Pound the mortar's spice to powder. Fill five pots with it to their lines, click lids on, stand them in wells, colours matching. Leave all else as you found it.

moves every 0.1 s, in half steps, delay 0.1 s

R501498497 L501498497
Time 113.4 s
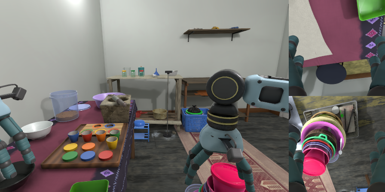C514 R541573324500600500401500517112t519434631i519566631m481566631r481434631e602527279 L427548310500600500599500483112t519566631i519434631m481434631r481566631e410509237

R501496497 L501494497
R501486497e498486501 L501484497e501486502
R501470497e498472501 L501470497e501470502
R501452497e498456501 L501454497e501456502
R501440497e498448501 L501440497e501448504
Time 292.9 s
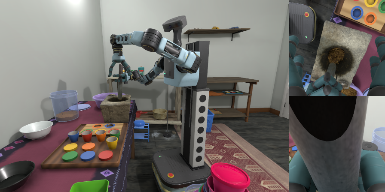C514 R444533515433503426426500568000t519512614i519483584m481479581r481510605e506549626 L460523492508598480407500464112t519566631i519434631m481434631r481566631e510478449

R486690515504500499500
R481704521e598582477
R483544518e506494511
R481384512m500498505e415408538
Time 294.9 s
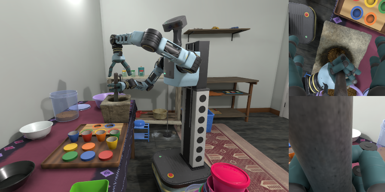C514 R438555504432504426426500568000t519512614i519483584m481480581r481510604e512564611 L460523492507598480407500464112t519566631i519434631m481434631r481566631e510478449

R542424520i500496501m500497504e476462541
R536564522e559522515
R534582529m500497503e559518525
R524420534e467448548
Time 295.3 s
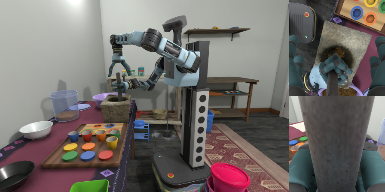C514 R443555507432504426426500568000t519512614i519483584m481480581r481510604e516564615 L460523492508598480407500464112t519566631i519434631m481434631r481566631e510478449

R515416541e464442558
R505562541m500496503e547506523
R502602537m500496502e557516520
R493452532e469448540
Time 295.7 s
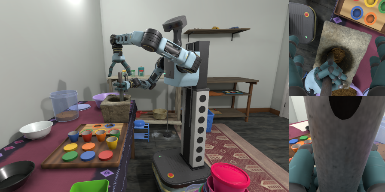C514 R444555513433503426426500567000t519512614i519483584m481480582r481510605e518561620 L460523492508598480407500464112t519566631i519434631m481434631r481566631e510478449

R485394530m500496502r500509488e429418552
R474516529503500497500r500509488e492482520
R476614523505500496500r500509488e538530488
R476520510e485488505
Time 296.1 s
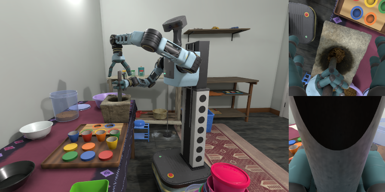C514 R439553518433503426426500568000t519512614i519483584m481479582r481510605e516558623 L459523492508598480407500464112t519566631i519434631m481434631r481566631e510478449

R475376500m500497503e413420524
R467450494i500494499r500509488e445464505
R467598490r500509488e518540457
R479576480i500495501e504530465
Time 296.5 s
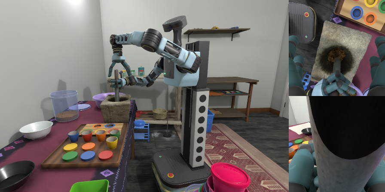C514 R433550517432504427426500568000t519512614i519483584m481479581r481510606e511556622 L459523492508598480407500464112t519566631i519434631m481434631r481566631e510478449

R488410470i500496501m500497504e427448494
R493424465i500494499e431458495
R490574461m500498505e507538449
R502588461i500494500e517544455
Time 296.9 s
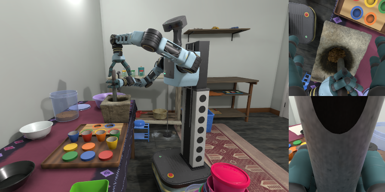C514 R430548512432503427426500568000t519512614i519483584m481479581r481510605e506556618 L459523492508598480407500464112t519566631i519434631m481434631r481566631e510478449

R516426463i500495501e449470485
R526422464i500494499r500509488e453468496
R530568463e534542462
R539584473m500498505e540544474
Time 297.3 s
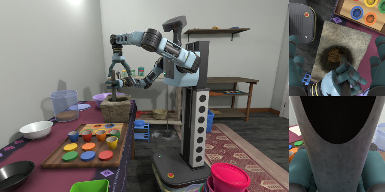C514 R432549506432504426426500568000t519512614i519483584m481479581r481510605e505558613 L460523492508598480407500464112t519566631i519434631m481434631r481566631e510478449

R544424486i500495501e468472506
R545422496i500494499m500499506e471468522
R544568499r500508488e557534494
R545582509i500494500e559532508
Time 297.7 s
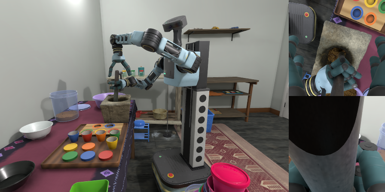C514 R438549504432504427427500568000t519512614i519483584m481480581r481510605e508560613 L459523492508598480407500464112t519566631i519434631m481434631r481566631e510478449

R540416521i500495501m500498505e473460534
R532324521i500496501m500498504r500508488e414412547
R523340514m500497504e418420533
Re455454517
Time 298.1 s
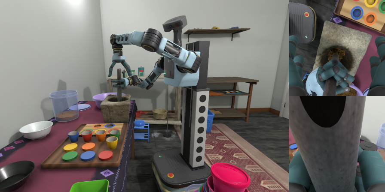C514 R443536507432504427427500568000t519512614i519483584m481480581r481510604e504554617 L459523492508598480407500464112t519566631i519434631m481434631r481566631e510478449

R511466501m500497503
hold
Rm500496503
Rm500496502
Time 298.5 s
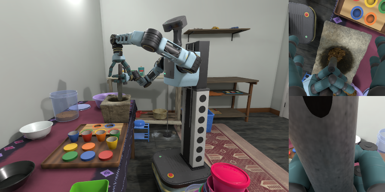C514 R444533507432503426426500568000t519512614i519483584m481480581r481510604e503553618 L460523492508598480407500464112t519566631i519434631m481434631r481566631e510478449

R505532503
R508650512e585558502
R514718523e630582494
R510572532e545508530
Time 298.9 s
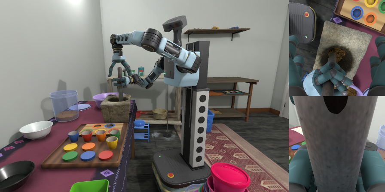C514 R443551509432503427427500568000t519512614i519483584m481480581r481510604e514561618 L460523492507598481407500464112t519566631i519434631m481434631r481566631e510478449

R508408537e451424556
R496466539m500496502e475452548
R493608536e556522505
R488580529e531510513
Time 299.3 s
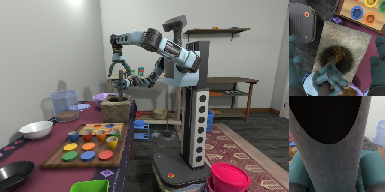C514 R443551515432503426426500568000t519512614i519483584m481479581r481510605e516558623 L459523492508598480407500464112t519566631i519434631m481434631r481566631e510478449

R483408520e436426537
R473402521m500496503r500509488e421416542
R466540517m500497503e496500499
R471622509m500497504r500509488e539548471
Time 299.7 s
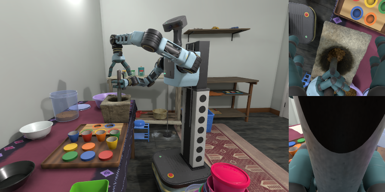C514 R438546518432503426426500568000t519512614i519483584m481479581r481509605e511553626 L459523492508598480407500464112t519566631i519434631m481434631r481566631e510478449

R475500495m500498504e478492490
R479382486i500495501m500498505e422438506
R472480478i500494499
R476608472m500499505
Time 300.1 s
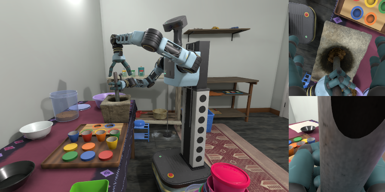C514 R432544517432503427427500568000t519512614i519483584m481479581r481509605e508553623 L459523492508598480407500464112t519566631i519434631m481434631r481566631e510478449

R487532466i500494500
R500398462i500495501m500499506
R505472458i500494499e472500473
R512596458m500499505e531552446
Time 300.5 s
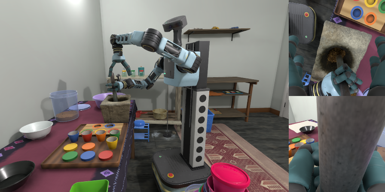C514 R430544511432503426426500568000t519512614i519483584m481480581r481510605e506556616 L459523492508598480407500464112t519566631i519434631m481434631r481566631e510478449

R522532464i500495501m500498505e503522472
R533398471i500494500r500509488e448466496
R538472473i500494499r500508488e492498494
R543596478m500498505e560548472
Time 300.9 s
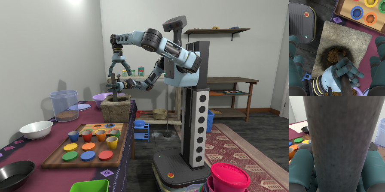C514 R433545505432503427426500568000t519512614i519483584m481480581r481510604e505559612 L459523492508598480407500464112t519566631i519434631m481434631r481566631e510478449

R545528490i500495500e527520498
R549392503i500495501m500497504e461462523
R542470512i500494500m500498505r500508488e504488526
R543596516i500495501e574530508
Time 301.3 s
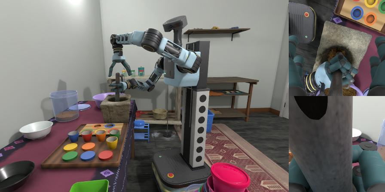C514 R440545505432503427427500568000t519512614i519483584m481480581r481511604e509561613 L459523492508598481407500464112t519566631i519434631m481434631r481566631e510478449

R535528524i500496501m500497504e531500530
R529392533e454442553
R517464539m500497503e493470549
R514602537m500496503e567518518
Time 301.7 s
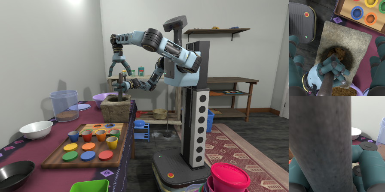C514 R444544510432503427427500568000t519512614i519483584m481480581r481511604e512560618 L459523492508598481407500464112t519566631i519434631m481434631r481566631e510478449

R503550537e529494533
R496392535m500496502e439424553
R482440535m500496502r500509488e458446545
R479590532e535514504
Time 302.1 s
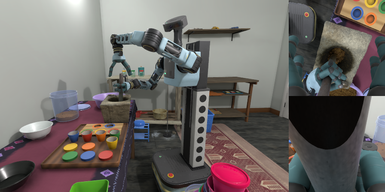C514 R442544515432503426426500568000t519512614i519483584m481479581r481510605e513556623 L459523492508598481407500464112t519566631i519434631m481434631r481566631e510478449

R480594523e528514502
R478432511e441442525
R473394507m500497503r500509488e414420534
R463528503e479496492
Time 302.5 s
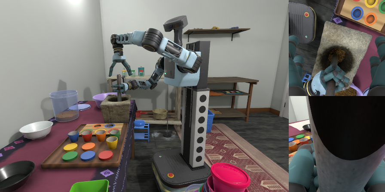C514 R437545518432502426426500568000t519512614i519483584m481479581r481510606e512555624 L460523491508598481407500464112t519566631i519434631m481434631r481566631e510478449

R469610495r500509488e517536467
R477494482e462484487
R485388473i500495501
R481492466i500494499
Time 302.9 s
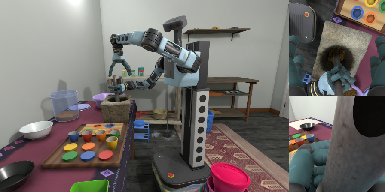C514 R432547516432503427426500568000t519512614i519483584m481479581r481510606e509555621 L460523492507598480407500464112t519566631i519434631m481434631r481566631e510478449

R488606464m500498504
R500516462i500495501
R515396462m500498505e439464486
R521486460i500494499m500498505r500509488e486508475
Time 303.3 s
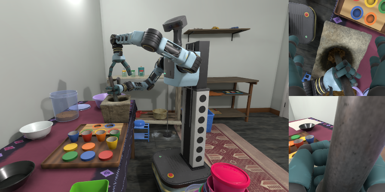C514 R430548510432503427427500568000t519512614i519483584m481479581r481510605e506557616 L459523492508598480407500464112t519566631i519434631m481434631r481566631e510478449

R528596462e542552455
R534512470i500495501e505514482
R538352481i500494500e432442509
R533318491504500499500i500494499m500498505r500508488e414424521
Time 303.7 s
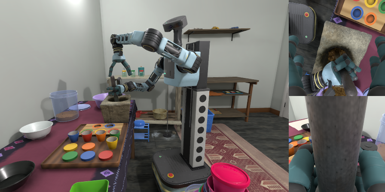C514 R434547505432504427427500568000t519512614i519483584m481480581r481510605e506559612 L460523492507598480407500464112t519566631i519434631m481434631r481566631e510478449

R526380496e438442516
Ri500495501e473470509
hold
Ri500496501
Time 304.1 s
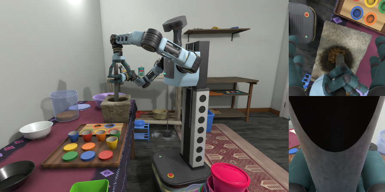C514 R437533505432504427427500568000t519512614i519483584m481480581r481510605e500553613 L460523492507598480407500464112t519566631i519434631m481434631r481566631e510478449

R502492499
R504516499m500497504
R512632498503500497500e568558491
R526726496m500497503e628598473
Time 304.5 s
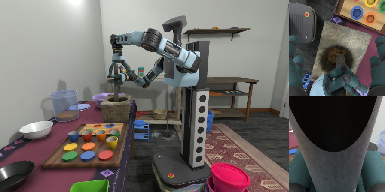C514 R437537504432503427427500568000t519512614i519483584m481480581r481510605e502556613 L460523492507598480407500464112t519566631i519434631m481434631r481566631e510478449

R535600505e564544504
R545420515e471462534
R539464523e495476542
R538596526e571524517
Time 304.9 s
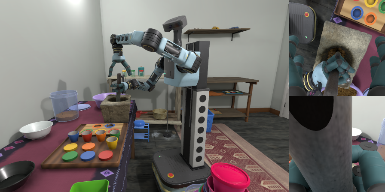C514 R442544506432503427427500568000t519512614i519483584m481480581r481510604e509560615 L459523492508598481407500464112t519566631i519434631m481434631r481566631e510478449

R527548533e535498537
R519398538e453432555
R503454541m500496503e479456551
R498596539e559518513
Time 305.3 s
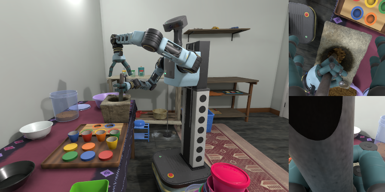C514 R444545512432504427427500568000t519512614i519483584m481480581r481510604e512558621 L459523492508598481407500464112t519566631i519434631m481434631r481566631e510478449

R494576533e536506520
R488408527e441428544
R479410526m500497503r500509488e432426545
R470556524e507502502
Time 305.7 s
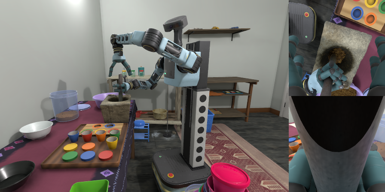C514 R441545517432503427426500568000t519512614i519483584m481479581r481509605e512555625 L459523491508598481407500464112t519566631i519434631m481434631r481566631e510478449

R473616515r500509488e533530485
R473482502m500498505e464470505
R475382493i500495501m500498505r500509488e414426519
R466492486504500499500i500494499e466494486
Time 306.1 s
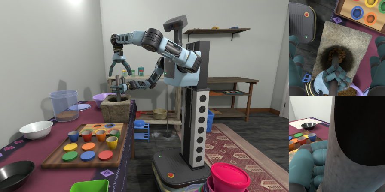C514 R435548518432504427427500568000t519512614i519483584m481479581r481509606e511554624 L460523492507598480407500464112t519566631i519434631m481434631r481566631e510478449

R472606479e518548452
R484524471i500495501m500499506e479508473
R495392466e423444495
R496472461i500494499e462490479
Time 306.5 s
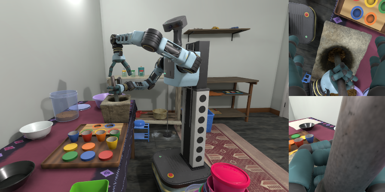C514 R431549514432504426426500568000t519512614i519483584m481479581r481510605e508556619 L460523492507598480407500464112t519566631i519434631m481434631r481566631e510478449

R502598460r500509488e525550446
R513530462i500495501e496520468
R526396464m500499506e441458494
R531468467i500494499m500499506r500509488e484496488
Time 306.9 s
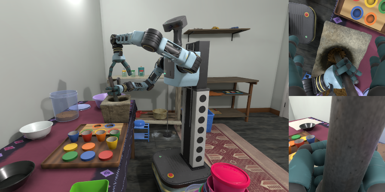C514 R431549508432504427427500568000t519512614i519483584m481480581r481510605e506558614 L460523492508598480407500464112t519566631i519434631m481434631r481566631e510478449

R539594471m500498505e552552464
R543530482i500495500e520520491
R547396495i500495501m500497504e458458520
R543470503i500494499r500508488e500488521
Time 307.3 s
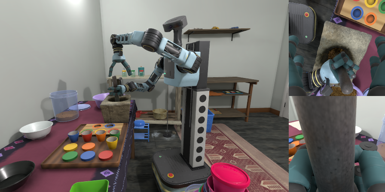C514 R437549504432504427427500568000t519512614i519483584m481480581r481511604e508560612 L460522492507598480407500464112t519566631i519434631m481434631r481566631e510478449

R547598508e571538500
R540530519i500495501m500497503e531506524
R536392528i500496501m500496502e458444547
R526464534e496470545
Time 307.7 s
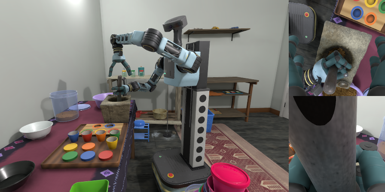C514 R443549507432504427427500568000t519512614i519483584m481480581r481511604e512561616 L460523492507598481407500464112t519566631i519434631m481434631r481566631e510478449

R522602535m500495501e573524517
R512550536e534496533
R503392537e444422554
R489440539e460442551
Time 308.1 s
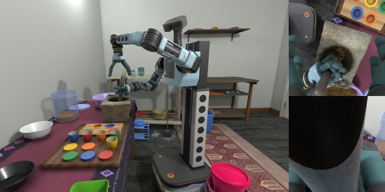C514 R444550513432503427427500568000t519512614i519483584m481479581r481510605e515559621 L460522492507598481407500464112t519566631i519434631m481434631r481566631e510478449

R484592535m500495501e545520504
R484590528e540522502
R479424519m500496502e450444527
R473402515i500494500m500496503r500509488e425426535
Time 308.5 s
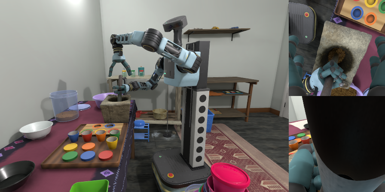C514 R441553517432503426426501568000t519512614i519483584m481479581r481509606e517558623 L460522491507598481407500464112t519566631i519434631m481434631r481566631e510478449

R463544510i500494499m500497504e491502492
R471608501m500498505e519532475
R474484490i500495501e458476495
R479380481i500494499m500499506r500509488e416436508
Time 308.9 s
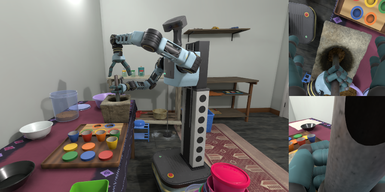C514 R435554517432504427427502568000t519512614i519483584m481478581r481509606e514558622 L460522492507598480407500464112t519566631i519434631m481434631r481566631e510478449

R476490476m500500508r500509488
R484606469m500501508
R493516465i500495501r500509488
R505356465m500501509e419444490
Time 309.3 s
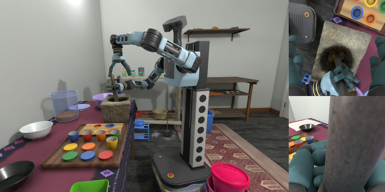C514 R430555513432504427427501568000t519512614i519483584m481480581r481510605e511560617 L460523492507598480407500464112t519566631i519434631m481434631r481566631e510478449

R512320473i500494499m500501508e408422509
R516378484506498498500r500508488e435440508
R513452496i500494501m500500507r500508488e473470507
Ri500495501m500499506r500508488e487484504
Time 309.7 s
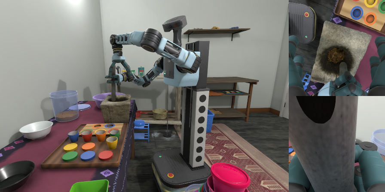C514 R431533510432504426426500568000t519512614i519483584m481481581r481511604e500551617 L460523492507598480407500464112t519566631i519434631m481434631r481566631e510478449

Ri500496501m500498505e490488503
Rm500497504e489488504
Rm500496503e490490503
R504498499m500496502e492492502
